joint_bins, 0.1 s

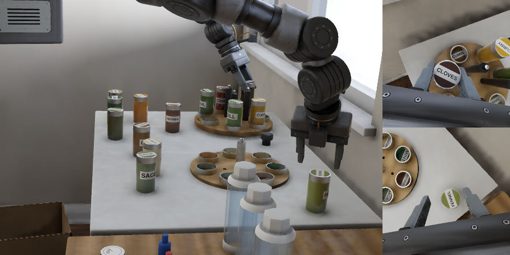R joints 90 58 -120 54 -43 35 -128, 593 -574 114, 29 33 -90, 75 -66 0, 64. L joints 85 9 -117 51 -30 12 -84, 749 63 106, 38 -42 -82, -74 -67 0, 43. Torso joints 749. Camera -64 -1497 514, 35 89 -30, 93 -36 5

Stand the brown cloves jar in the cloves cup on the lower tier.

128 128 128 129 128 126 129 148 128 128 128 128 128 128 128 81 128
